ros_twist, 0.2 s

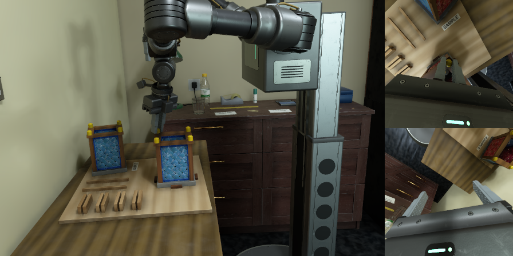R 467 -203 396, 0 0 -100, 71 71 0, 110. L 478 110 179, 18 -20 -96, -75 -66 -1, 15. Base. Camera 414 1244 488, -5 -96 -27, -100 6 -5

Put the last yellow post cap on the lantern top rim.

right_twist: {linear: {x: 0.000, y: 0.000, z: 0.000}, angular: {x: 0.00, y: 0.00, z: 0.00}}
right_gripper: {position: 0.110}
left_twist: {linear: {x: 0.000, y: -0.001, z: -0.004}, angular: {x: 0.00, y: 0.00, z: 0.00}}
left_gripper: {position: 0.025}
cmd_vel: {linear: {x: 0.000, y: 0.000}, angular: {z: 0.00}}
